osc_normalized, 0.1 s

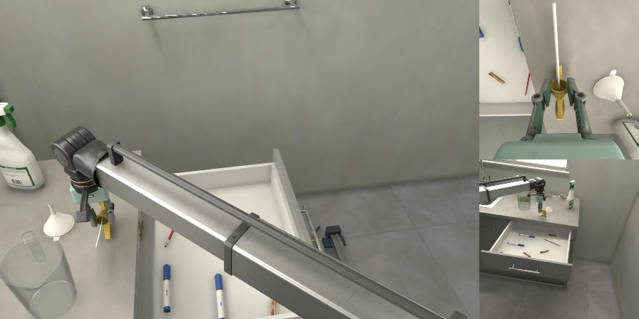R 781 -751 207, -1 -6 -100, 100 -3 -1, 28. Camera 564 -11 963, -12 -76 -64, -98 18 -2

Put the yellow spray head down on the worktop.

[0.000, 0.000, 0.000, 0.000, 0.000, 0.000, -0.43]
